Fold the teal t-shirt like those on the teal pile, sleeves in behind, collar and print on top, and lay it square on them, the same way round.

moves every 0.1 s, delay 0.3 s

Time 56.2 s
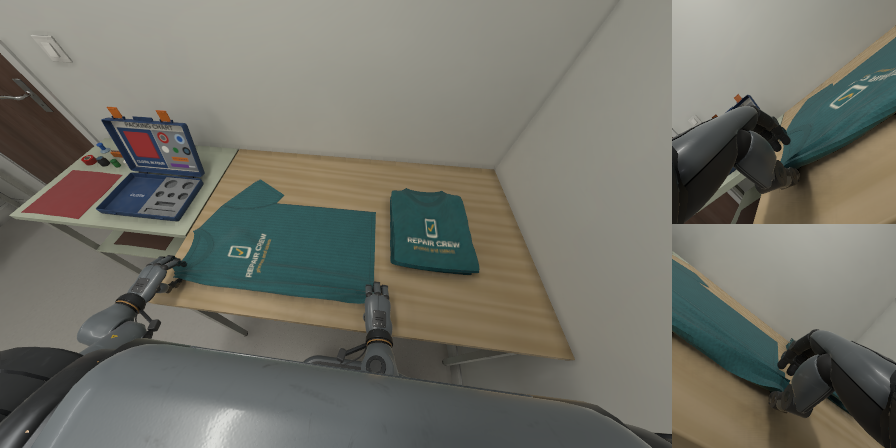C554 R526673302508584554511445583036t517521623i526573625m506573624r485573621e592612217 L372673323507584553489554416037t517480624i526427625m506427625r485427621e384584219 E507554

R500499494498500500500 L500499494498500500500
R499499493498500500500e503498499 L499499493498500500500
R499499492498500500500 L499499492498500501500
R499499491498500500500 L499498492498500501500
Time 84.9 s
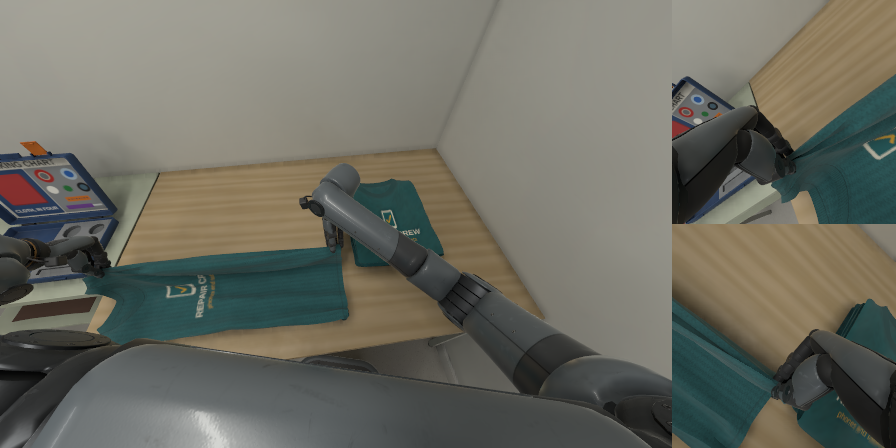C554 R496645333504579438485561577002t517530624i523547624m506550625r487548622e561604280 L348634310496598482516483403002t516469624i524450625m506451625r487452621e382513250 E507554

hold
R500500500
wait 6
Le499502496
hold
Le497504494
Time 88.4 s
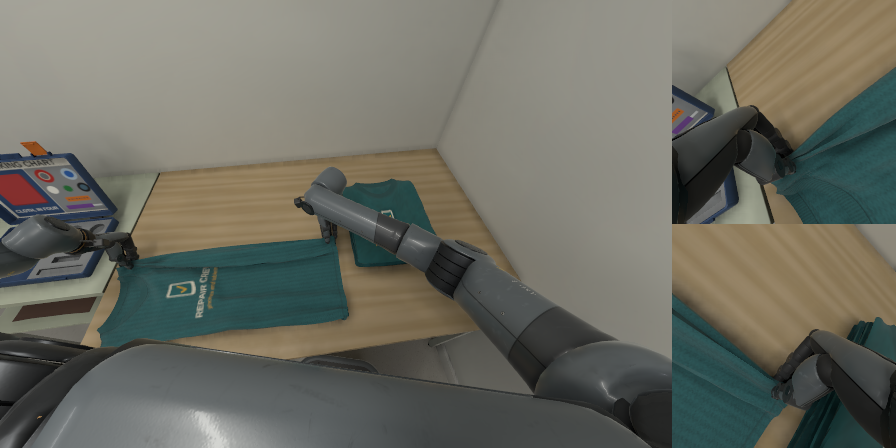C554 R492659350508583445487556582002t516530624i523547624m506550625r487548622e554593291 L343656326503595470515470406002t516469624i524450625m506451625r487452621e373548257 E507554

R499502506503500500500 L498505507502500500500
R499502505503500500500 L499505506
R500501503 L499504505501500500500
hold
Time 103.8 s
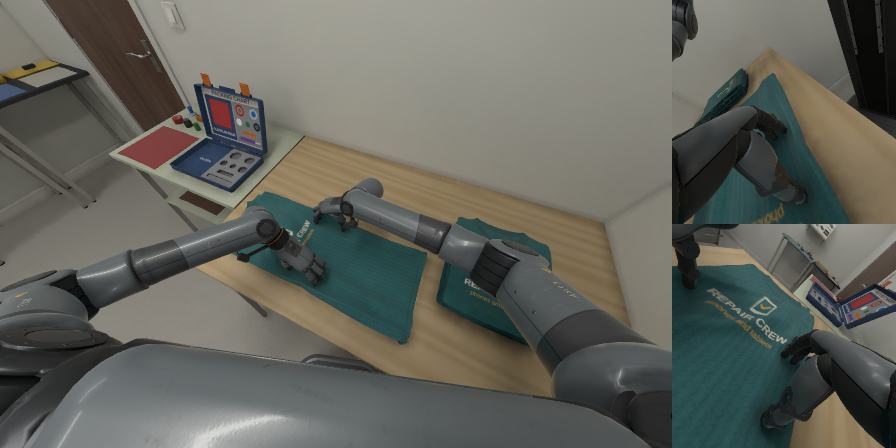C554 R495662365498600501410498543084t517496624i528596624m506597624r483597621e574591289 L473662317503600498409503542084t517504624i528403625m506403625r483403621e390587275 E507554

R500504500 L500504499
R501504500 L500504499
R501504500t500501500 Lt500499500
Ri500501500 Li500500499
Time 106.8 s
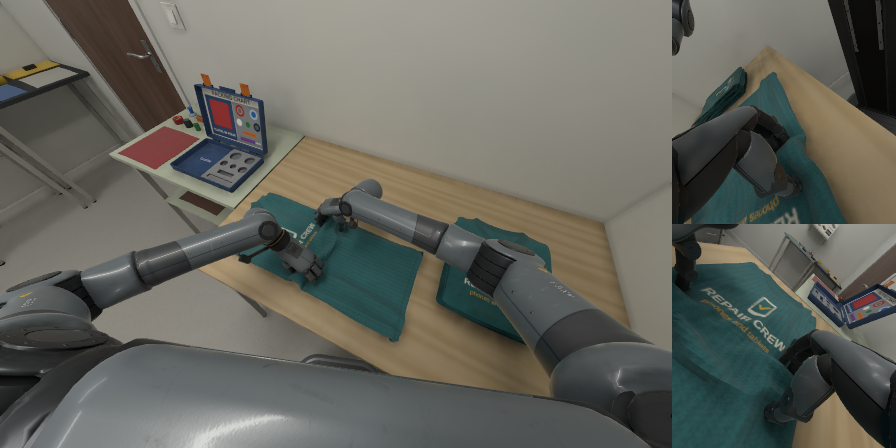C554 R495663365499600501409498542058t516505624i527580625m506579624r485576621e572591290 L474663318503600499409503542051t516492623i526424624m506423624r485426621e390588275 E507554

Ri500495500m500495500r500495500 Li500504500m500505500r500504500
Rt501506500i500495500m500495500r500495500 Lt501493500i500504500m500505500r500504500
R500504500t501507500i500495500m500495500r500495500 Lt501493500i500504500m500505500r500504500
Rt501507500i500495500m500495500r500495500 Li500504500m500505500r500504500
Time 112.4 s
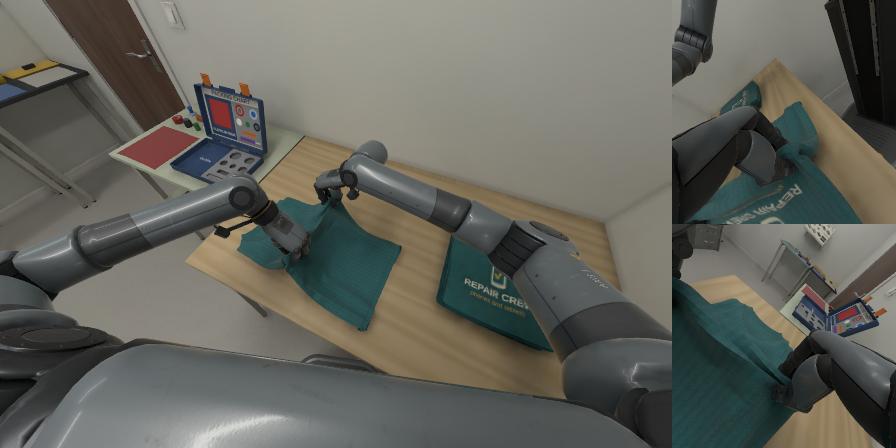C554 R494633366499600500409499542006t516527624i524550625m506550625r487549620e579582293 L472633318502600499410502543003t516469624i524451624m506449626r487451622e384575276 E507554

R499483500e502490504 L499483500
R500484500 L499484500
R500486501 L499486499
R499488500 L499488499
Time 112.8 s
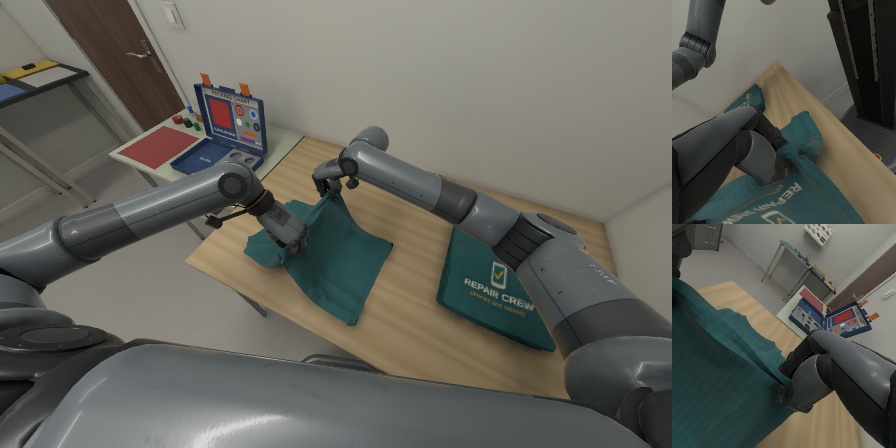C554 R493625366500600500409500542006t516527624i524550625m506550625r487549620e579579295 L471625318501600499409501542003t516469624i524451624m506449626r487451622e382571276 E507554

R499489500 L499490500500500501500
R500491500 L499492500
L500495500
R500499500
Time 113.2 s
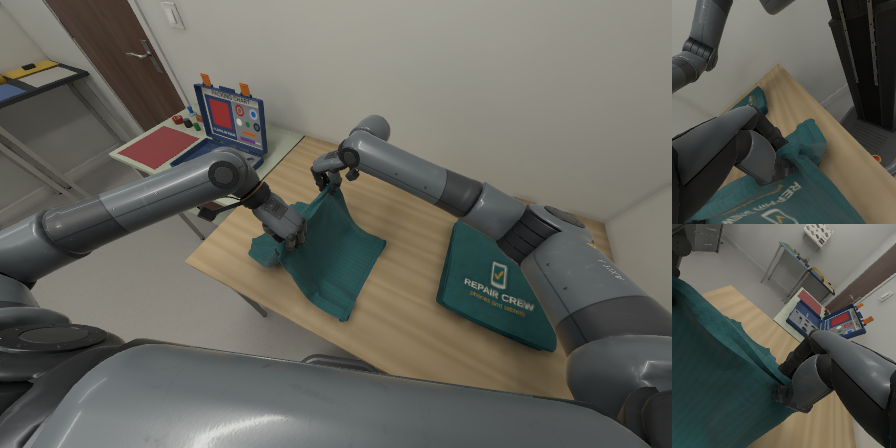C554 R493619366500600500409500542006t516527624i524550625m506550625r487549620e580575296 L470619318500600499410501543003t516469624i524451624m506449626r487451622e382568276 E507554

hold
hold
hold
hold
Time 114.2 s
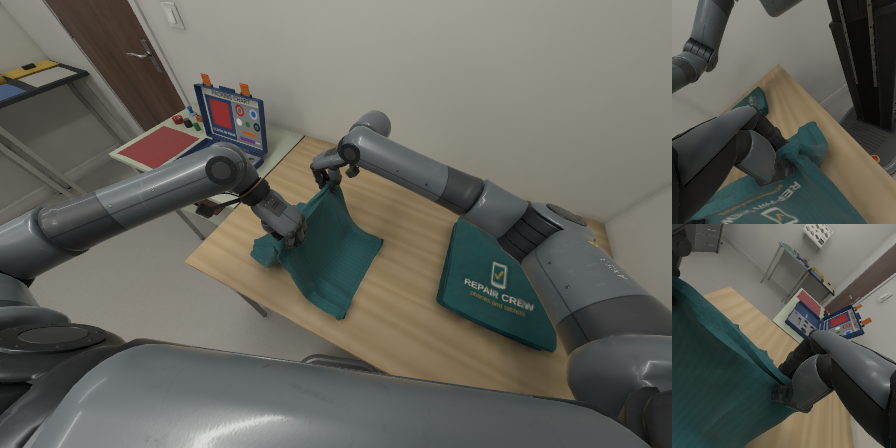C554 R493617366500600500409500542006t516527624i524550625m506550625r487549620e580574296 L470617318500600499410500543003t516469624i524451624m506449626r487451622e382567277 E507554

R501474499e500477500 L500474499e500477500
R501472500e500476501 L500473499e499476500
R500476500e500478501 L500476500e500478500
R500479500e500479500 L500479500e500479500
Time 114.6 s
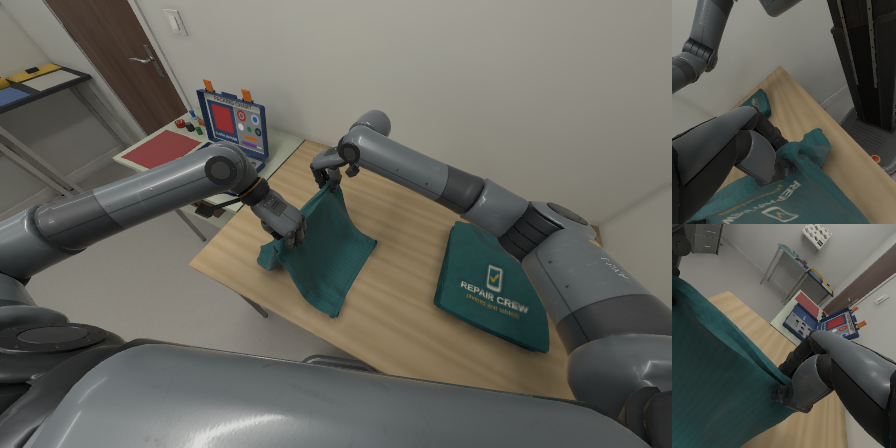C554 R493617366500600500409500542006t516527624i524550625m506550625r487549620e580574296 L470617318500600500410500543003t516469624i524451624m506449626r487451622e381566277 E507554

R500480500e500479500 L500480500e500479500
R500479500e500479500 L500479499e500479500
R500478500e500479500 L500478499e500479500
R500479500e500479500 L500480499e500479500
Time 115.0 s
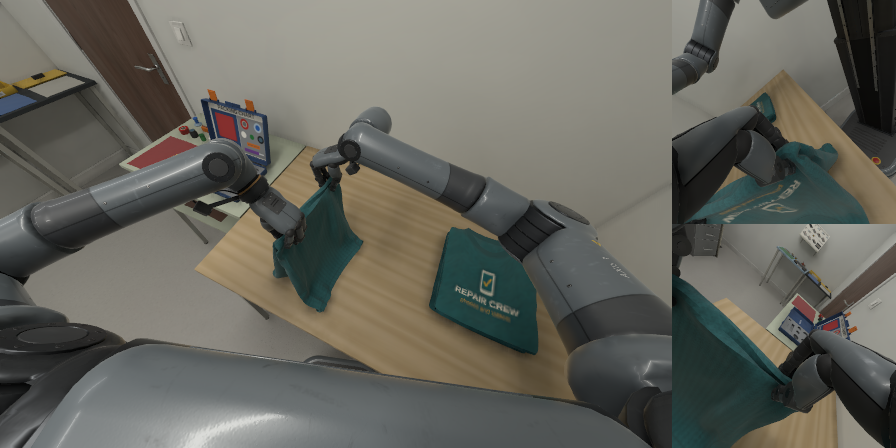C554 R493616366500600500409500542006t516527624i524550625m506550625r487549620e580574296 L470615318500600500410500543003t516469624i524451624m506449626r487451622e381566277 E507554

R500480499e500480500 L500480500e500480500
R500480499e500480500 L500479500e500480500
R501479500e500479500 L500479500e500479500
R501479500e500479500 L500480499e500479500
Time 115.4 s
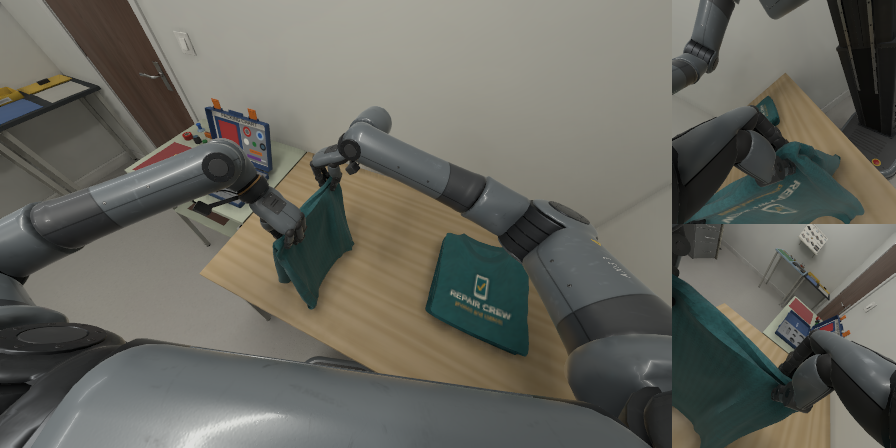C554 R493616366500600500409500542006t516527624i524550625m506550625r487549620e580574297 L470615318500600500410500543003t516469624i524451624m506449626r487451622e381566277 E507554

R500479500e500479500 L500479499e500479500
R500479500e500479500 L500479499e500479500
R500480500e500480500 L500480500e500480500
R500481500e500481500 L500481500e500481500
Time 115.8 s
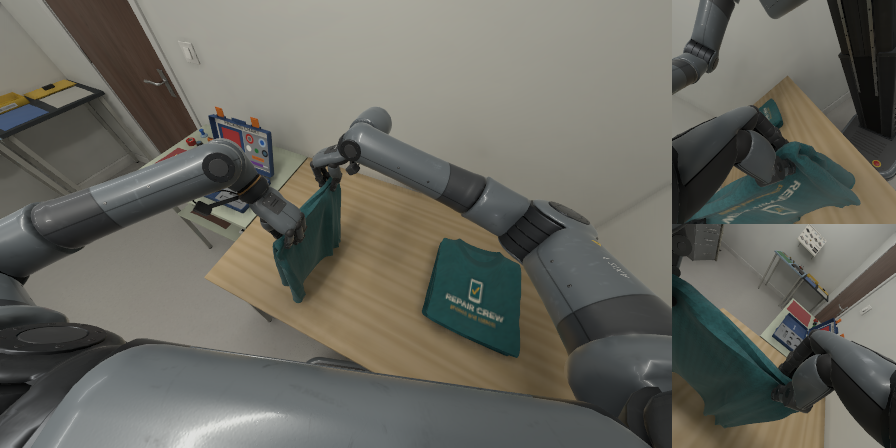C554 R493616366500600500409500542006t516527624i524550625m506550625r487549620e581574296 L470615318500600500410500543003t516469624i524451624m506449626r487451622e381566277 E507554

R500481500e500481500 L500480500e500481500
R500482500e500481500 L500482500e500481500
R500486499e499483499 L500487499e500483500
R500492499e499489499 L500492499e500489500
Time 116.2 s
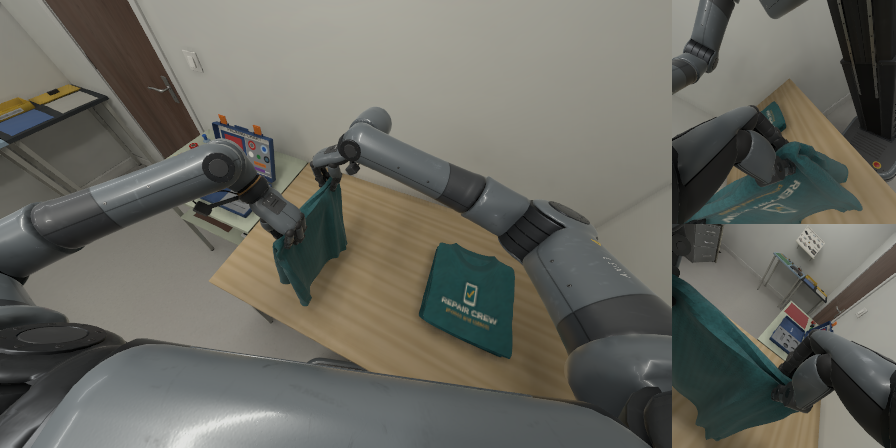C554 R493616366500600500409500542006t516527624i524550625m506550625r487549620e580574297 L470615318500600500410500543003t516469624i524451624m506449626r487451622e381566277 E507554

hold
hold
hold
hold
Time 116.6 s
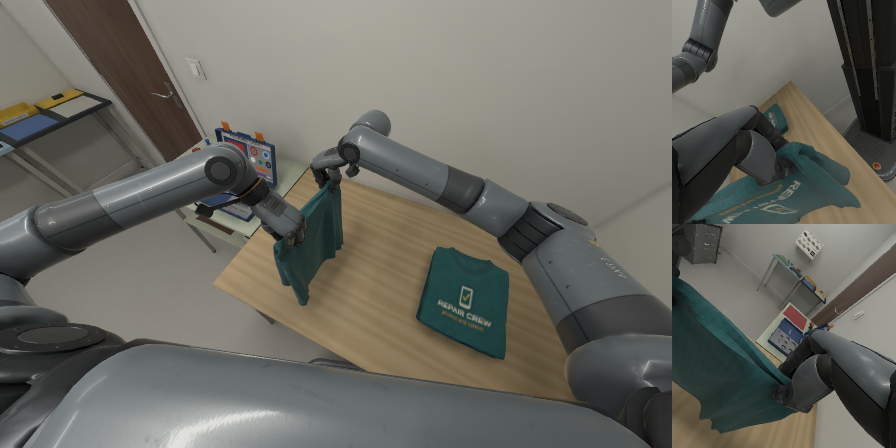C554 R493618366500600500409500542006t516527624i524550625m506550625r487549620e580574296 L470617318500600500410500543003t516469624i524451624m506449626r487451622e381566277 E507554

hold
hold
hold
hold
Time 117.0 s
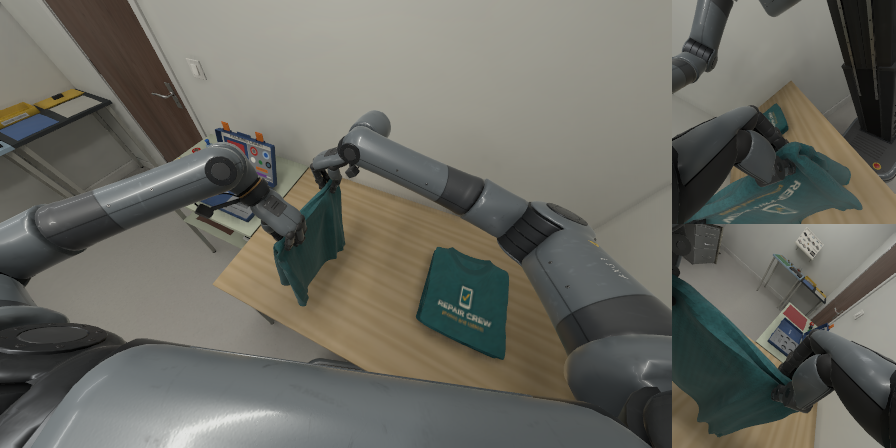C554 R493618366500600500409500542006t516527624i524550625m506550625r487549620e580574296 L470617318500600500410500543003t516469624i524451624m506449626r487451622e381566276 E507554

L500500500
hold
hold
hold
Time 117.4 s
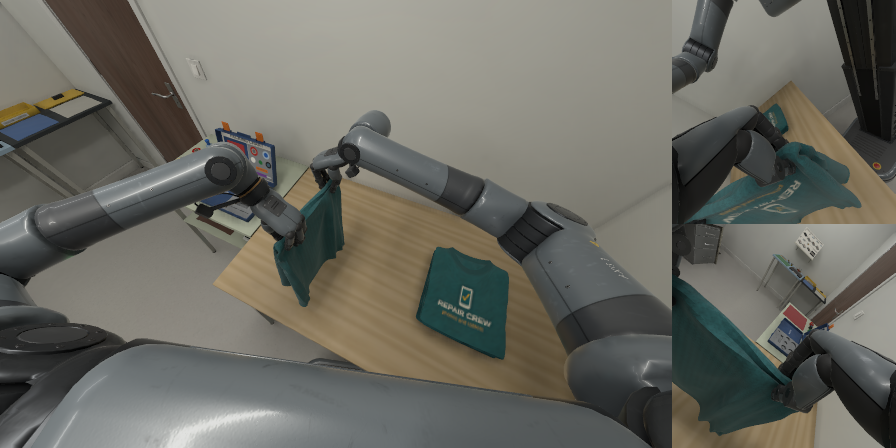C554 R493617366500600500409500542006t516527624i524550625m506550625r487549620e580574296 L470617318500600500410500543003t516469624i524451624m506449626r487451622e381566277 E507554

hold
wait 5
B501500495
B503500484
B505500471
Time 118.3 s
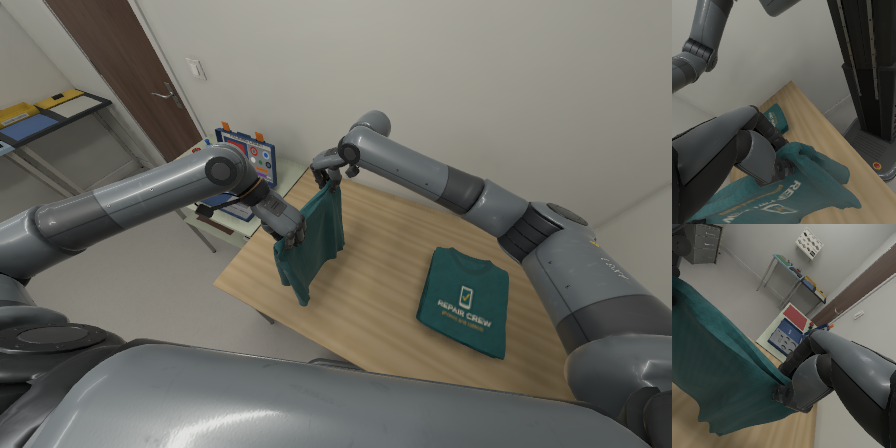C554 R493617366500600500409500542006t516527624i524550625m506550625r487549620e580574296 L470617318500600500410500543003t516469624i524451624m506449626r487451622e381566277 E507554

R503500501 L503500501 B507500459
B509500449
R504500501499501500500 B511499441
B513499434
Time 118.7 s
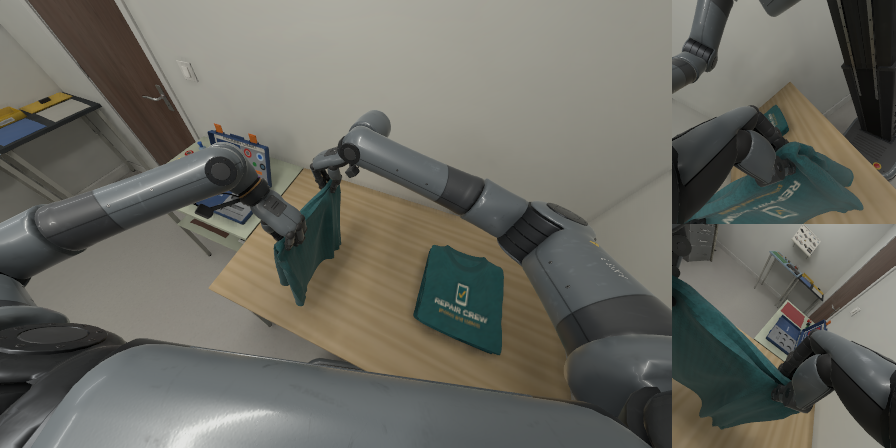C554 R493617366500600500409500542006t516527624i524550625m506550625r487549620e581574297 L471617318500600500410500543003t516469624i524451624m506449626r487451622e382566277 E507554

L501499500 B514499429
B514499425
R501499500 B514499423
B514499423
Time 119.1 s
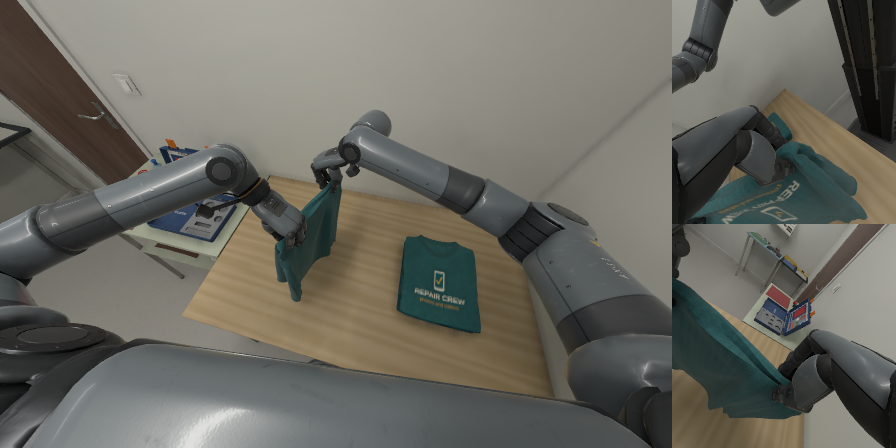C554 R494617366500600499410500543006t515527624i524550625m506550625r487549621e581574296 L471617318500600500409500543002t516469624i524451624m506449626r487451622e381567277 E507554

Rt507539484 B514499425
B514499429
B512499435
B511499443
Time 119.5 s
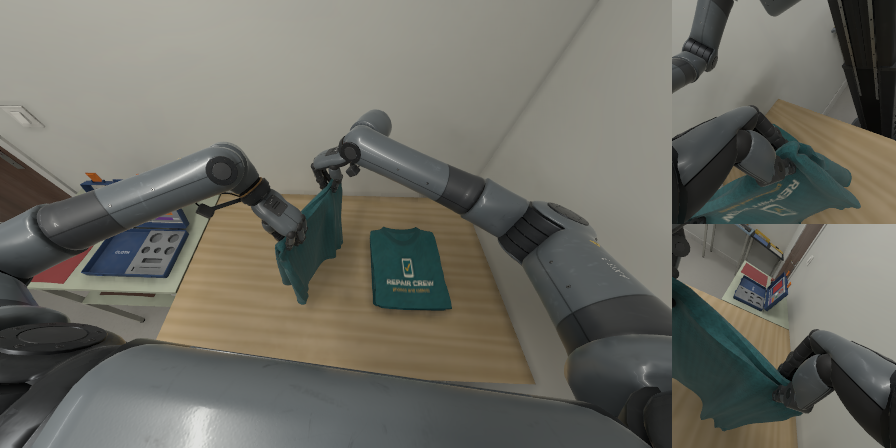C554 R494617366500600499410500543006t514527624i524550625m506550625r487549621e581574296 L471617318500600500409500543002t516469624i524450624m506450626r487451622e382567277 E507554

B509499452
R498499498501500500500 B507499463
B505500474
L498499498 B503500485
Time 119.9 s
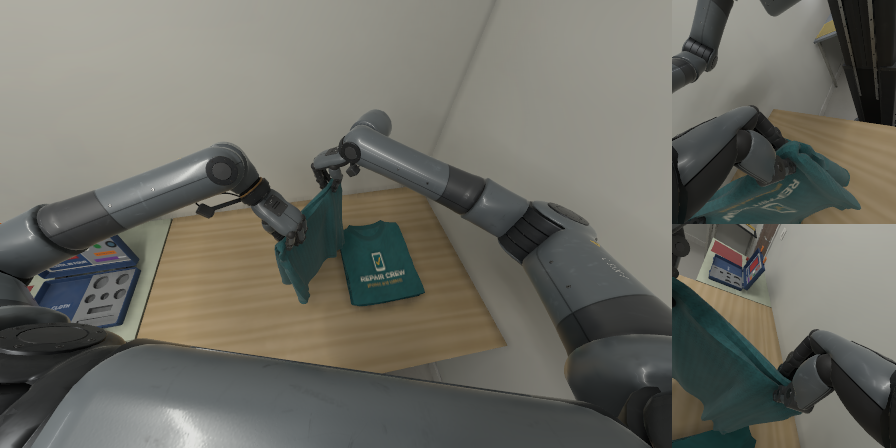C554 R494617366500600499410500543006t513527624i524550625m506550625r487549621e580574296 L471617318500600499409500543002t517469624i524450625m506450626r487451622e381567276 E507554

R498499499
hold
hold
hold
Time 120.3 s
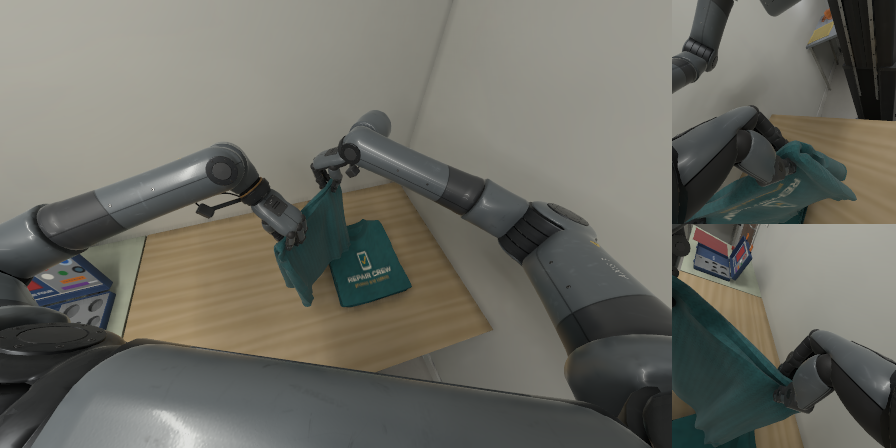C554 R493617366500600500410500543006t513527624i524550625m506550625r487550621e580574296 L470617318500600500410500543002t517469624i524450625m506450626r487451622e381567277 E507554

hold
hold
hold
hold
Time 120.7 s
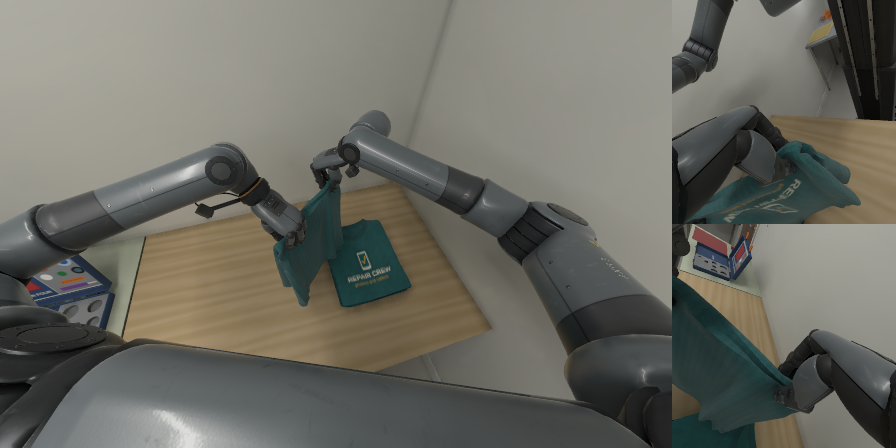C554 R493617366500600500410500543006t513527624i524550625m506550625r487550621e581574296 L471617318500600500409500543002t517469624i524450625m506450626r487451622e382567277 E507554

hold
hold
hold
hold
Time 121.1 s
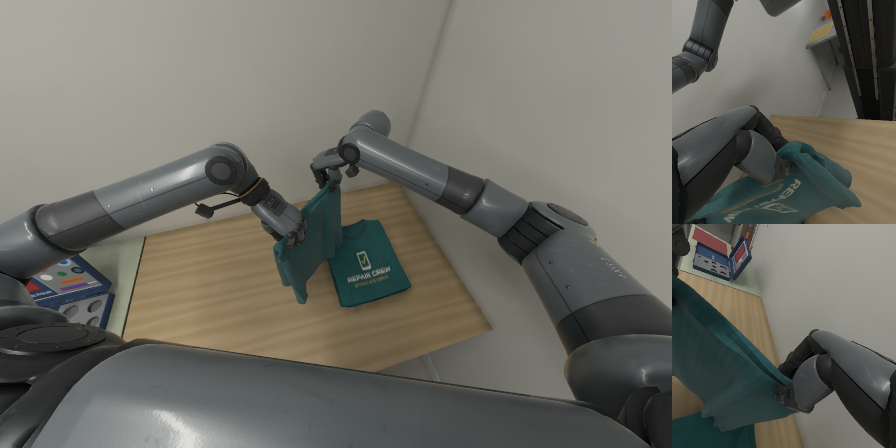C554 R493617366500600500410500543006t513527624i524550625m506550625r487550621e580574296 L470617318500600500409500543002t517469624i524450625m506450626r487451622e381567277 E507554

hold
hold
hold
hold
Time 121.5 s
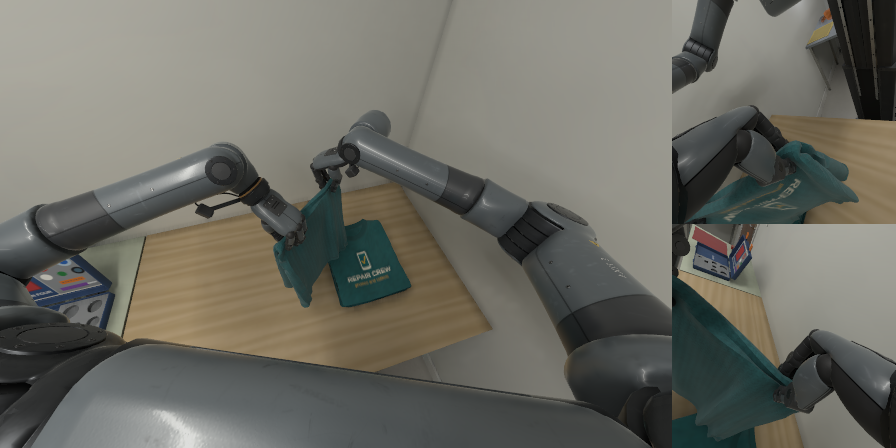C554 R493617366500600500410500543006t513527624i524550625m506550625r487550621e580574296 L470617318500600500409500543002t517469624i524450625m506450626r487451622e381566277 E507554

hold
hold
hold
hold
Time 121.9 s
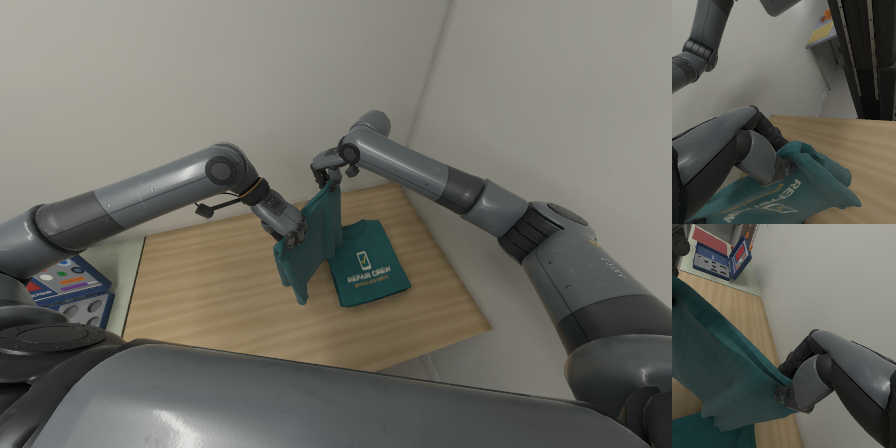C554 R493617366500600500410500543006t513527624i524550625m506550625r487550621e580574296 L470617318500600500409500543002t517469624i524450625m506450626r487451622e381567277 E507554

hold
hold
hold
hold
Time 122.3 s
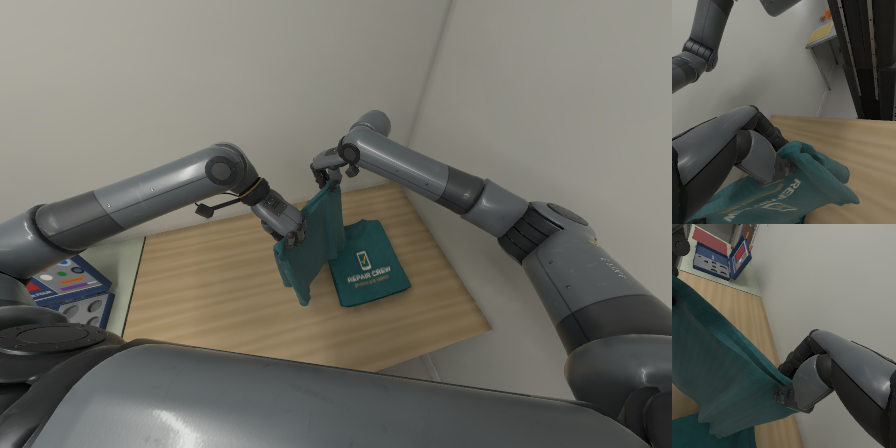C554 R493617366500600500410500543006t513527624i524550625m506550625r487550621e580574296 L470617318500600500409500543002t517469624i524450625m506450626r487451622e381567277 E507554

hold
hold
hold
hold
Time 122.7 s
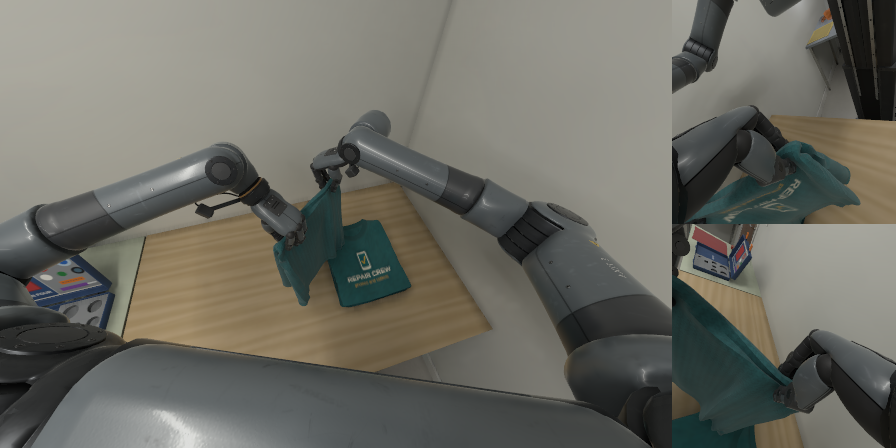C554 R493617366500600500410500543006t513527624i524550625m506550625r487550621e580574296 L470617318500600500409500543002t517469624i524450625m506450626r487451622e381567277 E507554

hold
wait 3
R502500502500501501500 L501500503501501501500
R504500505501503502500 L501500506501503502500
R506500507502504502500 L502500508501504502500
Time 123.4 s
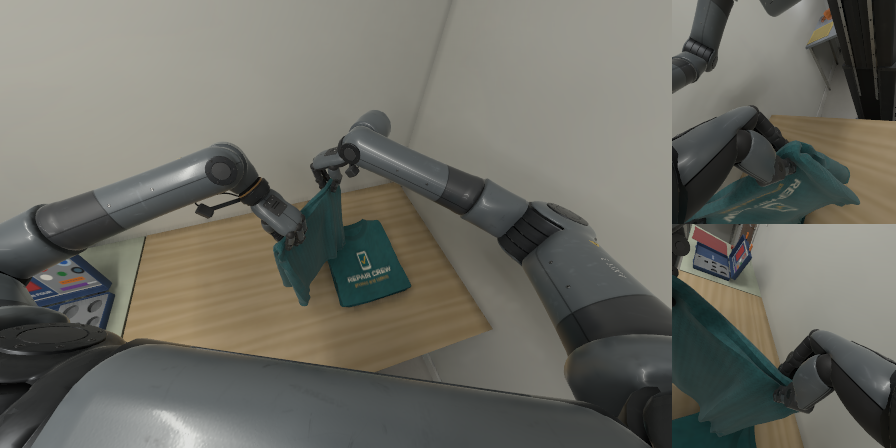C554 R493617366500600500410500543006t513527624i524550625m506550625r487550621e580574296 L470617318500600500409500543002t517469624i524450625m506450626r487451622e381567277 E507554

R507500507502504502500 L502500509502503503500
R508500508501504503500 L502500510502504504500
R508500509502504503500 L502501511502505503500
R508500510502505503500 L502501512503505503500
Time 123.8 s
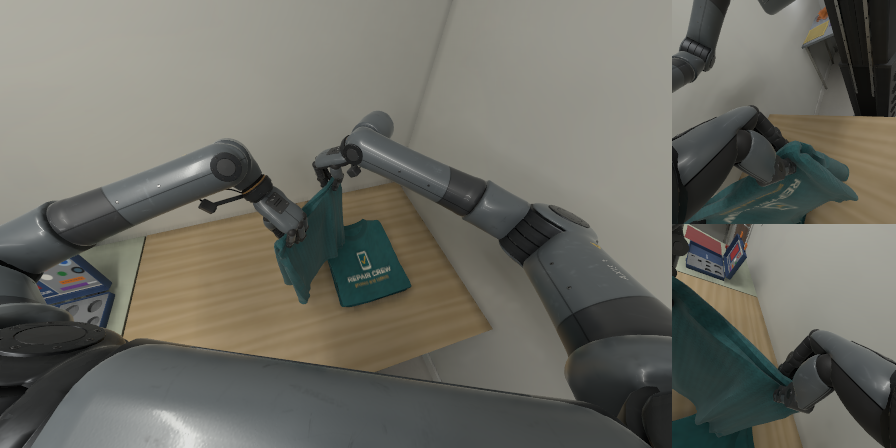C554 R495617368498600502411498546006t512527624i524550625m506550625r487550621e581575296 L471617321498600501411498546002t517469624i524450625m506450626r487451622e383568280 E507554

R509500511502506503500 L502501513503505504500
R510500511502506504500 L503500515503506505500
R510500512503506504500 L503501516503506505500
R511500513503507504500 L504501516503507505500
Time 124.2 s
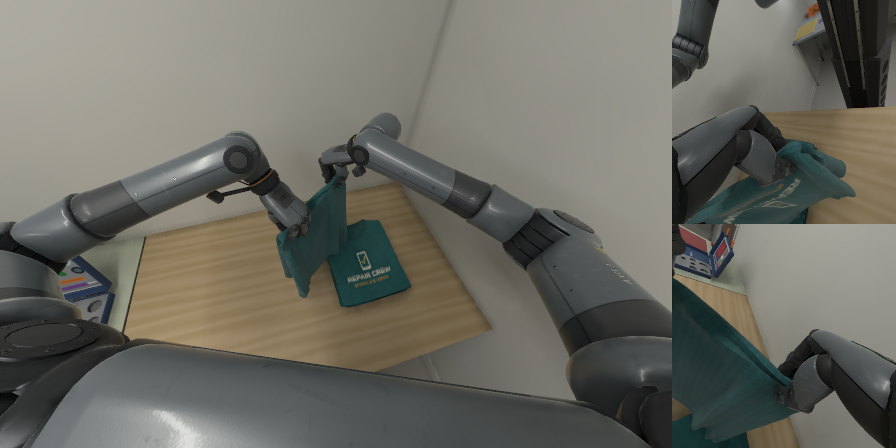C554 R498618372494600504414493551006t512527624i524550625m506550625r487550621e583576294 L471618326493600505415492551002t517469624i524450625m506450626r487451622e387570285 E507554

R511500513503507504500 L504501517504507505500
R511500513503507504500 L503501518504507505500i498520490
R511500513503507505500 L503501519504506505500
R511500513504506505500 L504501519504506505500
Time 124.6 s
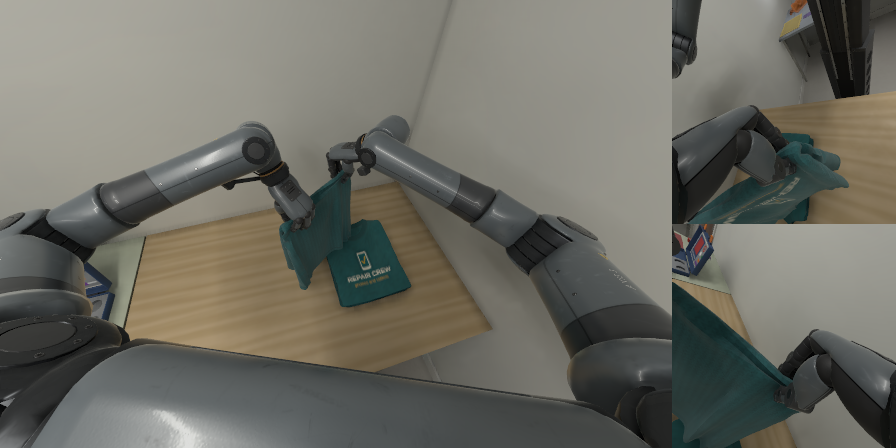C554 R502618378489599509420486559006t512528623i524550625m506550625r487550621e585578292 L472618333487599510421484559003t517469624i524450625m506450626r487451622e393571292 E507554

R512500514505506504500 L504501519505506505500
R513501514504506504500 L504501521506506504500
R512501514504506504500 L504501521505506505500
R511500514505506504500 L504501521505506505500
